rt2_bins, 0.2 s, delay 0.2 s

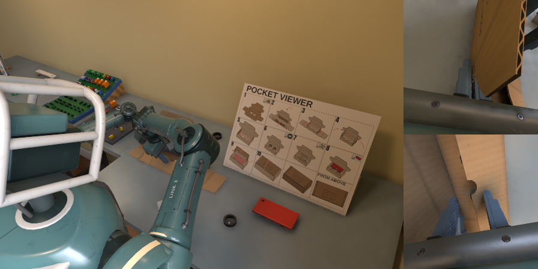R 490 154 43, 34 1 -94, -94 -3 -34, 37. L 535 206 27, 2 -87 -49, -100 -3 1, 2. Base. Camera -78 -476 744, 62 51 -60, 59 -80 -7

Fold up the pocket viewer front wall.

0 117 126 137 127 134 127 171 128 128 128 128 128 128 249 128 128 128
